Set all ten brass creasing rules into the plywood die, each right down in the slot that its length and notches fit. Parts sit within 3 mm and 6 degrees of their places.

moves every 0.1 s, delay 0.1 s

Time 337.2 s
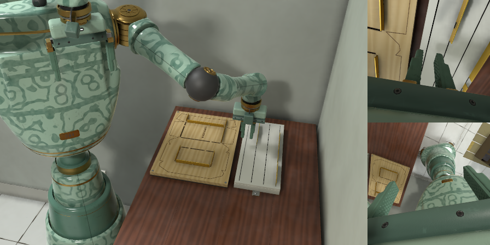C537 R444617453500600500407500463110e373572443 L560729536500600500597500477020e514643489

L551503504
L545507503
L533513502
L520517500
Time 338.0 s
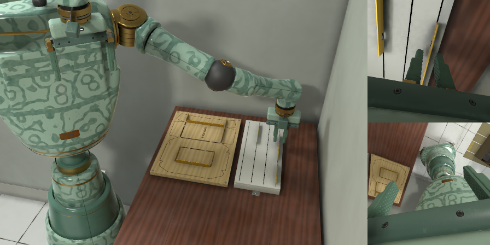C537 R444617453500600500407500463110e373572443 L588736538500600500597500477020e527651512

hold
L500500500500500500494
L500502500500500501500
L500503500500500501486
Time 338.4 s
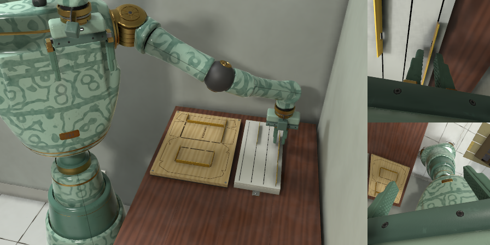C537 R444617453500600500407500463110e373572443 L588737538501600500597499477014e527652512

L500502499
L499500499
L499494500
L499487500
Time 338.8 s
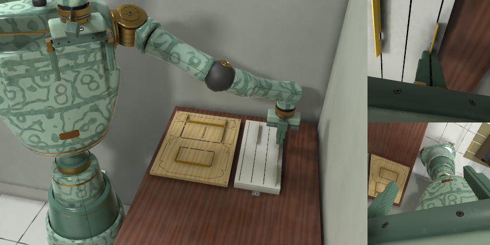C537 R444617453500600500407500463110e373572443 L588738537500600500597500477001e527652513

L496481500500502500500
L492479501500506500500
L483483503500512500500
L472488504500518500500
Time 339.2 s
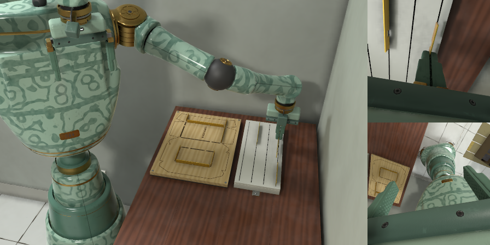C537 R444617453500600500407500463110e373572443 L586731538500600500596500473001e526648508

L461494505500526500500
L454498505501532500500
L448500506501535501500
L444500507500537501500
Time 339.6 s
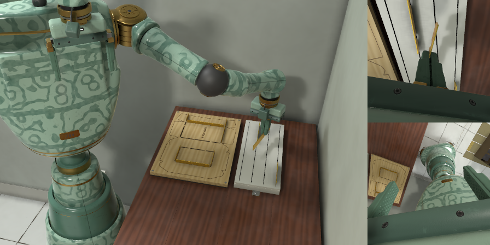C537 R444617453500600500407500463110e373572443 L571728540501600500580499440001e519647496

L443500508500538501500
L443500508500538501500
L443501507500538501500
L444502507500538501500
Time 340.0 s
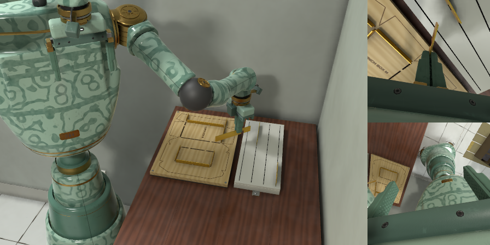C537 R444617453500600500407500463110e373572443 L547728543501600500536499407001e507652485

L450504507500533501500
L458508506500527501500
L470513504500518501500
L482516503500511500500
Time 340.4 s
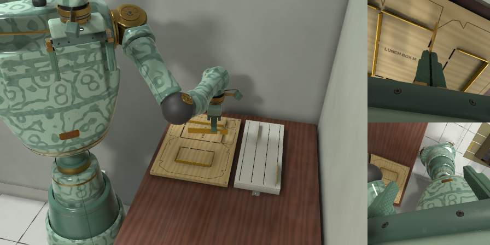C537 R444617453500600500407500463110e373572443 L525729545501600499488499401001e495661481

L491515501500505501500
L497513500
L500509500
L500505501
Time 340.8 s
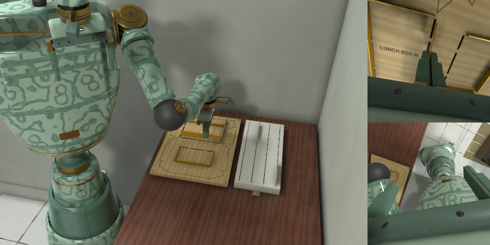C537 R444617453500600500407500463110e373572443 L520736546500600499478499403001e490666482

hold
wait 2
L500500500
hold
L500501501
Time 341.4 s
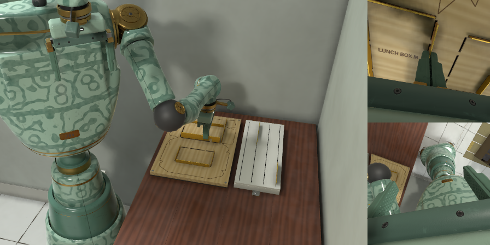C537 R444617453500600500407500463110e373572443 L521738546500600499478499402001e490666483

hold
L500502500
L500503500
L499504500
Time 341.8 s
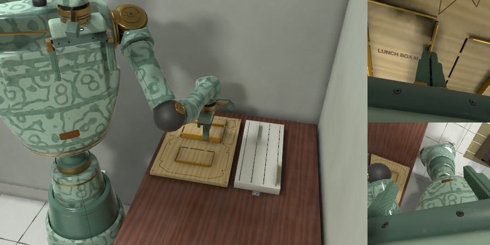C537 R444617453500600500407500463110e373572443 L521738546500600499478499402001e490667483

L499505500
L499506500500500500500
L500507500
L500508500
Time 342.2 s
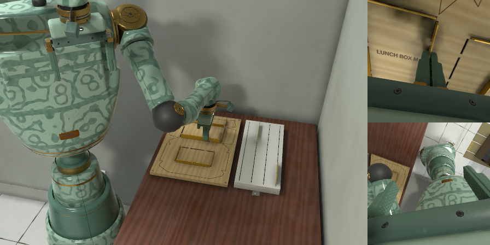C537 R444617452500600500407500463110e373572443 L521739546500600499478500403001e490668483

L500509500
L500510500500500500500
L499512500
L499512500
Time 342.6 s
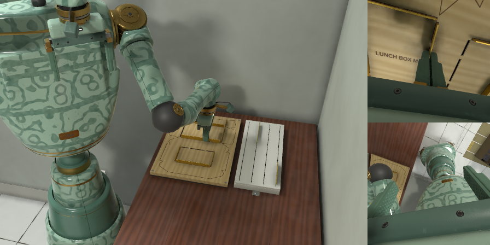C537 R444617452500600500407500463110e373572443 L521741546501600500478500402001e489668484

L499512500
L500514500
L500516500
L502501501
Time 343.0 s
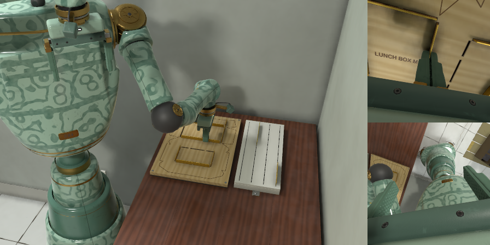C537 R443617452500600500407500463110e373572443 L521741546501600500478500402001e489669484

hold
hold
hold
hold
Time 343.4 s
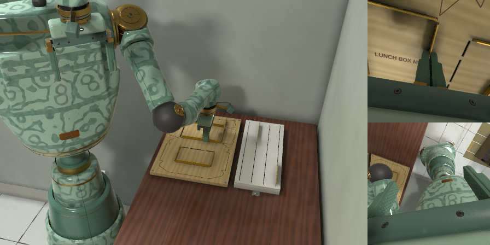C537 R444617452500600500407500463110e373572443 L521741546500600499478499403001e489669484

L501500500
L501500500500500500500
hold
hold
hold
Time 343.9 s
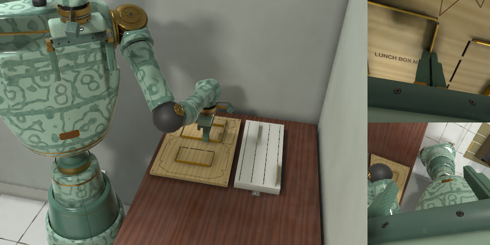C537 R444617453500600500407500463110e373572443 L521741546500600499478499403001e489669484

L500500500
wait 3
L500500500500500500513
hold
hold
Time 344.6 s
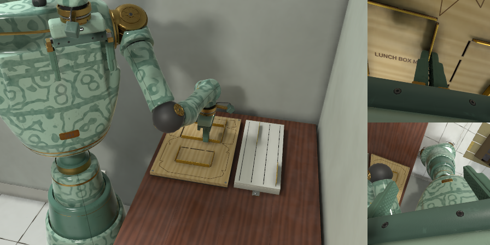C537 R444617453500600500407500463110e373572443 L521741546500600499478499403014e489669484

hold
L500498501500500500506
L501492501
L503485499501502500500
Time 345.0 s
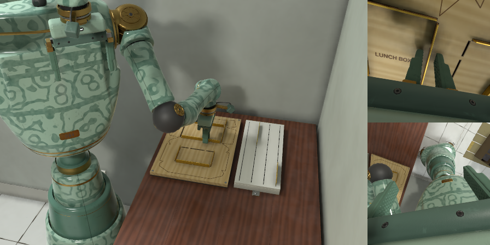C537 R444617453500600500407500463110e373572443 L521741546500600499478499403020e489668484

L507481495501506500500
L513481490500511500500
L523485482500518500500
L533489474500525500500
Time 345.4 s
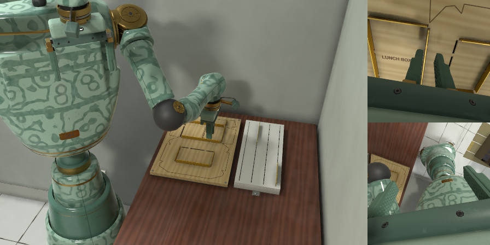C537 R444617453500600500407500463110e373572443 L526733543500600500466500406020e490665482

L540492469500529500500
L543494467500532500500
L544496466500535500500
L545498466500536499500
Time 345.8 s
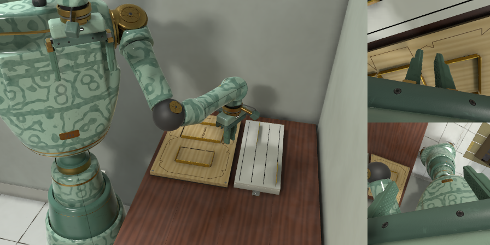C537 R444617452500600500407500463110e373572443 L543730530500600500428500431020e490665481

L545500465499536499500
L545500466499536500500
L544500466500535500500
L542501468500532499500
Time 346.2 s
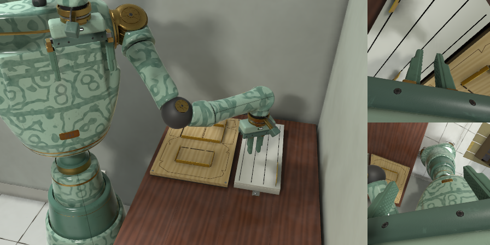C537 R444617452500600500407500463110e373572443 L563729515499600500402499479020e496666486

L538504471499528499500
L531508477499523500500
L520513485499515499500
L511516492499508499500
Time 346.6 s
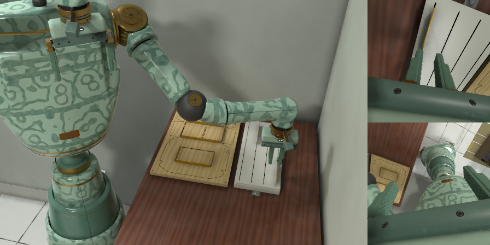C537 R444617452500600500407500463110e373572443 L578732503499600500402499518020e506666494

L505516497499503499500
L501512500
L500506501
hold
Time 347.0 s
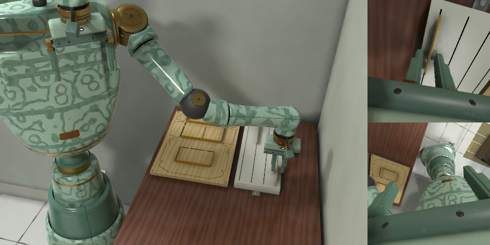C537 R444617453500600500407500463110e373572443 L580738502499600500402500522020e509668499

hold
L499499500499500500494
L499498500499500500480
L499498500499500500500
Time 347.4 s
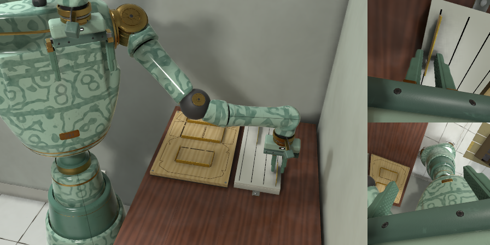C537 R444617452500600500407500463110e373572443 L580738502500600499402500522005e509668499

L500498500
L500492500
L500485500
L498481502
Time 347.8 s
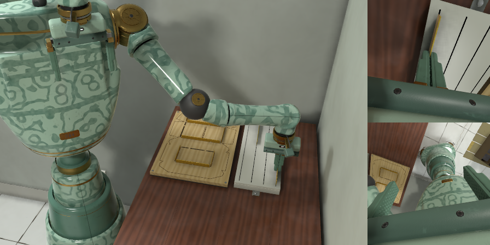C537 R444617453500600500407500463110e373572443 L580736502500600498402500522001e509667498

L494480505
L487483510
L480489517
L472494524
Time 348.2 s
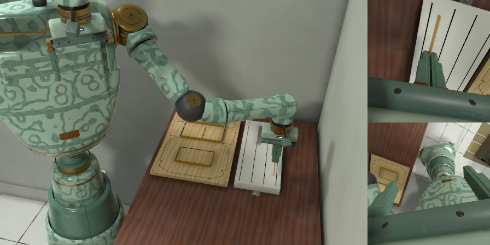C537 R444617452500600500407500463110e373572443 L576728505500600498402500522001e506665493

L465498529
L460500534
L457500536
L456500537
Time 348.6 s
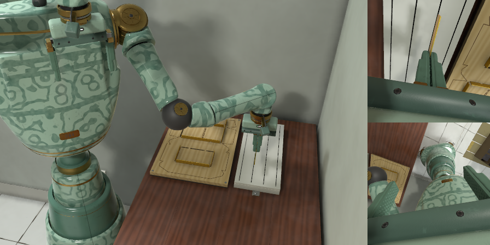C537 R444617452500600500407500463110e373572443 L560727518500600498402501522001e496670489

L456501537e482509497
L456501537e484508499
L456500538e486509502
L456500538e488510504
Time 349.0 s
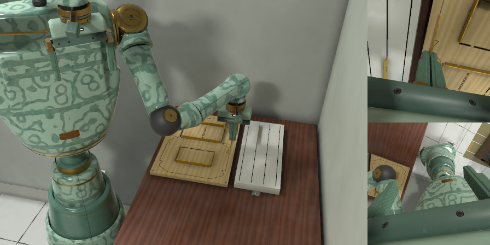C537 R444617452500600500407500463110e373572443 L541727534500600498402501522001e487674487

L456501537e490511506
L456501537e493511508
L456500538e496511510
L457501537e499512512
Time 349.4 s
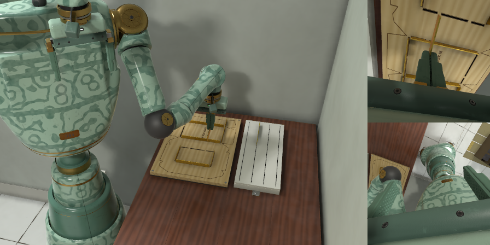C537 R444617453500600500407500463110e373572443 L522728549500600498402501522001e482678490

L458502536e501512515
L463505532e500513516
L469508526e497512515
L478512518e494511512
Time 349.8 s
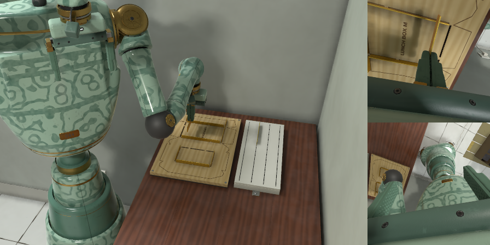C537 R444617453500600500407500463110e373572443 L505729564500600498402501522001e482684496

L487515511e491509508
L494515506e489507505
L498513502e490505502
L500509500e492503500
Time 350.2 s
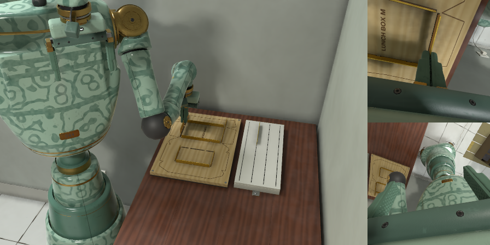C537 R444617453500600500407500463110e373572443 L500736568500600499402500522001e479688500

L500505499e495501499
Le498500499
hold
hold
L500500500
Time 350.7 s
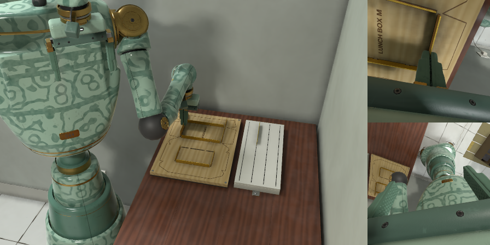C537 R444617453500600500407500463110e373572443 L500738568500600499402500522001e477688501

L500500501
L500500501501501500500
hold
L499502500500500500500
L499504500
L500504500
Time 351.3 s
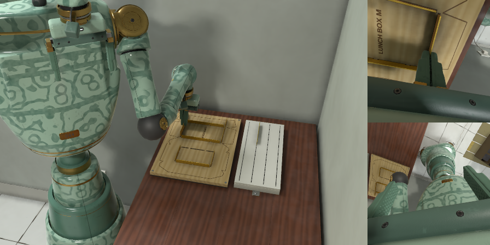C537 R444617453500600500407500463110e373572443 L500738568500600499403500523001e476689501

L500504501
L500506500
L500506500
L500507500
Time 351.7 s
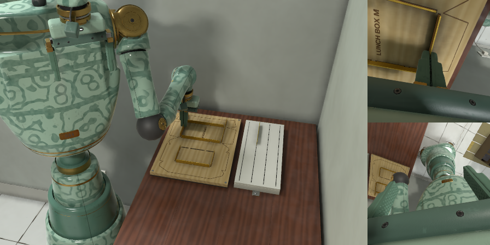C537 R444617452500600500407500463110e373572443 L500740568500600499403500522001e475689501

L500508500
L500509500
L500510500
L500510500
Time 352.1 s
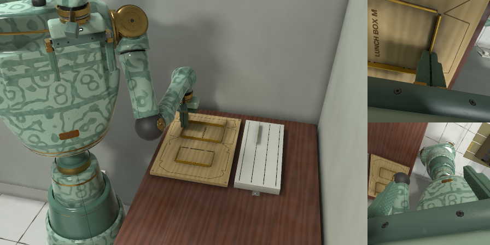C537 R444617452500600500407500463110e373572443 L500741568500600500403500522001e474690501

L500511500
L500513499
L500516499
hold
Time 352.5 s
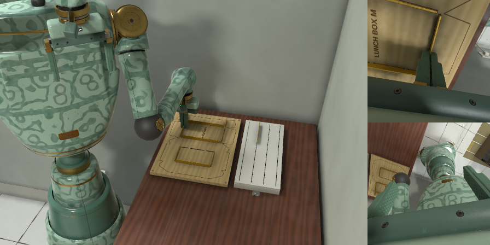C537 R443617452500600500407500463110e373572443 L500741568500600499403500522001e474690502

L501501501
hold
hold
L501501501500500499500
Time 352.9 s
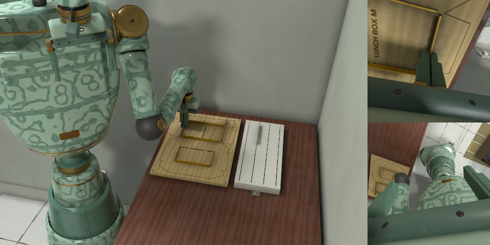C537 R444617453500600500407500463110e373572443 L500741568499600499403500522001e474690502

hold
L501501501500500500513
hold
hold
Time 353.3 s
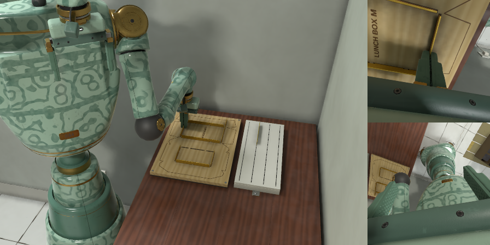C537 R444617452500600500407500463110e373572443 L500741568500600499403500522009e474690502

hold
L500496500500500499506
L500489500
L503484499
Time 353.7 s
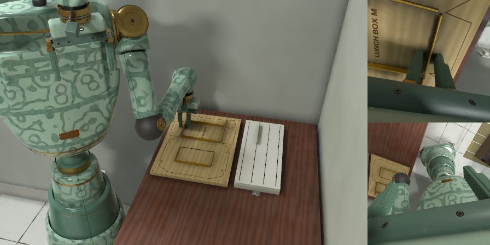C537 R444617453500600500407500463110e373572443 L500741569500600499403500522020e474690502

L508481498
L517482497
L531485494
L542489491
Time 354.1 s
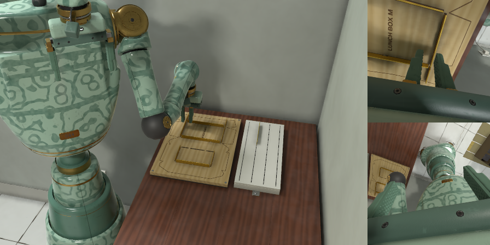C537 R444617453500600500407500463110e373572443 L504734568501600499403501522020e480687501

L549492489
L553494488
L555495488
L555497488
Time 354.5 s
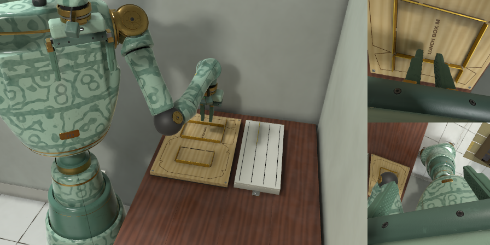C537 R444617453500600500407500463110e373572443 L525730563500600499403500523020e490684501

L554498488
L554499488
L554499488
L551501489
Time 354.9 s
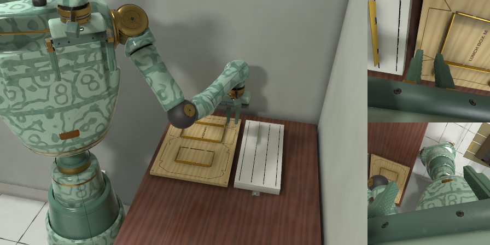C537 R444617453500600500407500463110e373572443 L549729558500600499403500523020e500680505

L544504491
L533508493
L520514495
L510517497
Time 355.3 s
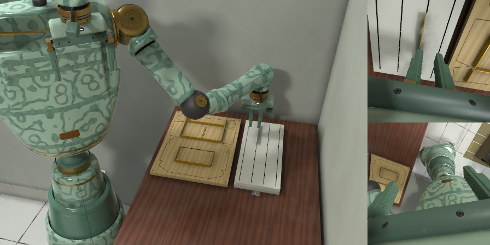C537 R444617453500600500407500463110e373572443 L568731554500600499403500523020e509676512

L504516499
L500511500
L499505500
hold
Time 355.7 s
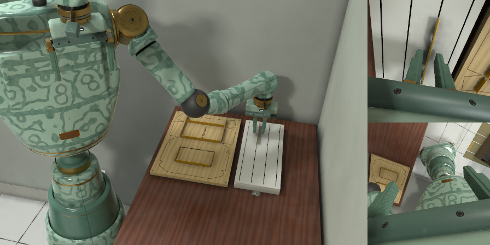C537 R444617453500600500407500463110e373572443 L571737553500600499403501523020e509678516

hold
L500500500500500500480
hold
hold
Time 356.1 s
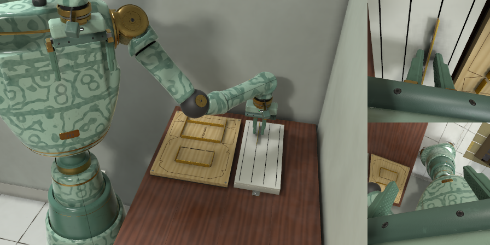C537 R444617453500600500407500463110e373572443 L571737553500600499403501523003e509678516

hold
L499498500
L500493500
L499486500
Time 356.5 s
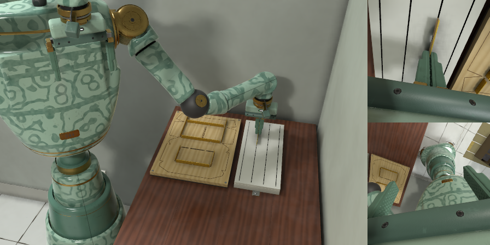C537 R444617453500600500407500463110e373572443 L571737553501600499403501522001e509678516

L497481500500498500500
L494480498500495500500
L486483496500488500500
L478488493500482500500
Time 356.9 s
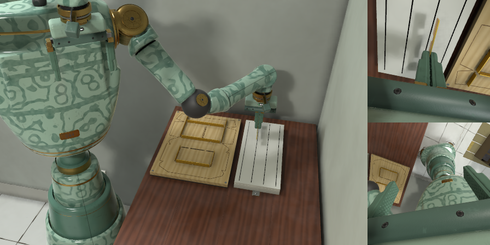C537 R444617453500600500407500463110e373572443 L569729552501600499401501517001e510676512

L468494489500475500500
L461498487500469500500e480491465
L456499486500465501500e477489464
L452500485500463501500e475488465
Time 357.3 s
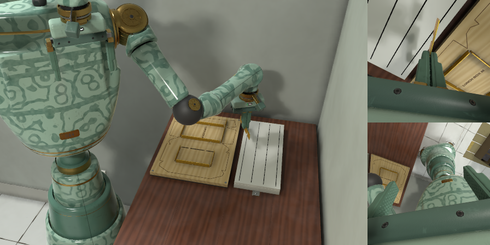C537 R444617453500600500407500463110e373572443 L555727548501600499403501477001e503673499

L450500484500462501500
L449500483500461501500
L450501484499461501500
L451502485499462501500
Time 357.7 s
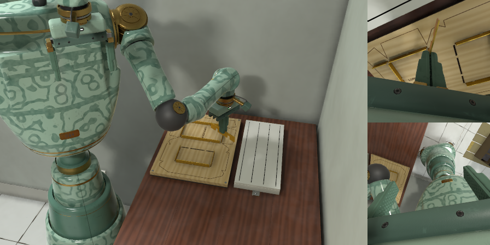C537 R444617452500600500407500463110e373572443 L533727541501600500431500428001e492667484

L456504487500467501500
L463507489500472501500
L474512491500481501500
L484515494500489501500
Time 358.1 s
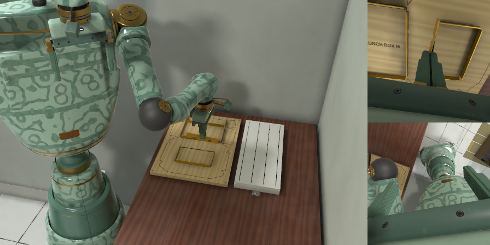C537 R444617452500600500407500463110e373572443 L516730535500600500471500404001e481660475

L492516498500495500500
L497514500500498500500
L499509500
L501505500
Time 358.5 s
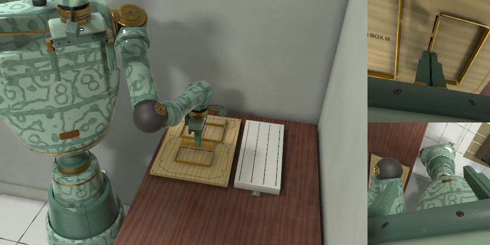C537 R444617453500600500407500463110e373572443 L512736534500600500478500402001e477661474

hold
hold
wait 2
L499501500
L499502501
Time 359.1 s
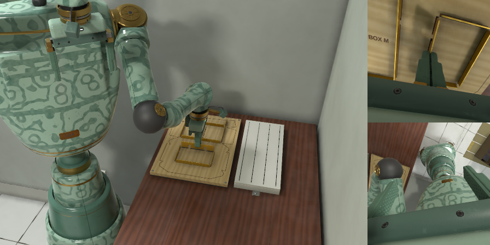C537 R444617453500600500407500463110e373572443 L513737534500600500478500402001e477662475

L500504501
L500505500
L500504500
L499505500
